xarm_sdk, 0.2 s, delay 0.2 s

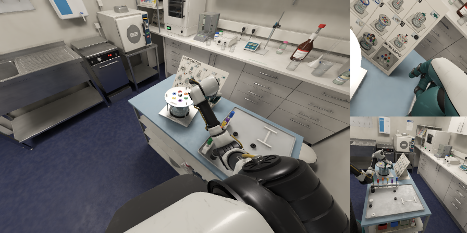R 455 -447 183, 0 -1 -100, 46 -89 1, 59, tips 15 -3 125, 17 99 126, 5 45 91, -11 44 95, -22 48 95. Base. Head -25 50. Camera 61 -37 688, 58 -27 -77, -42 -91 0
arm.set_servo_cartesian([455.2, -447.5, 183.3, 179.6, 0.0, 27.3])
arm.set_gripper_position(527)
arm.move_thumb(14.9, -2.8, 125.4)
arm.move_index(17.2, 98.5, 125.7)
arm.move_middle(5.2, 44.8, 91.3)
arm.move_ring(-11.0, 44.3, 94.7)
arm.move_little(-22.5, 48.2, 95.2)
base.move(0.0, 0.0, 0.0)
head.move(-25.0, 49.9)

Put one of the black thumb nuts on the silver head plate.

arm.set_servo_cartesian([455.2, -447.5, 183.3, 179.6, -0.1, 27.3])
arm.set_gripper_position(634)
arm.move_thumb(14.9, -12.4, 123.1)
arm.move_index(15.6, 105.9, 123.5)
arm.move_middle(5.7, 43.6, 74.1)
arm.move_ring(-10.2, 40.2, 65.9)
arm.move_little(-21.4, 39.1, 60.6)
head.move(-24.9, 49.9)
